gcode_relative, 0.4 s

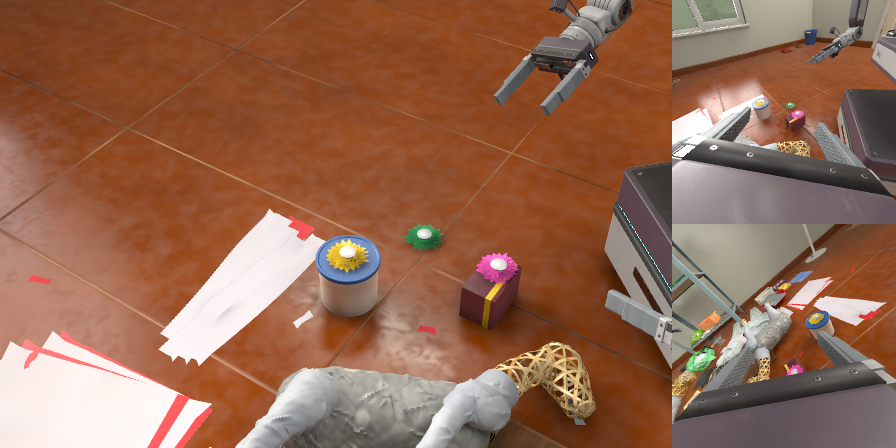R 386 -287 355, 78 53 -35, 41 -84 -35, 110. L 411 270 435, 26 -89 -38, -94 -14 -32, 110. Camera 905 930 1287, -10 -72 -69, -98 17 -4

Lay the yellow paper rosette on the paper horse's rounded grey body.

T1 G91 G1 X-0.3 Y0.6 Z-29.2
T2 G91 G1 X-0.4 Y0.6 Z-29.3
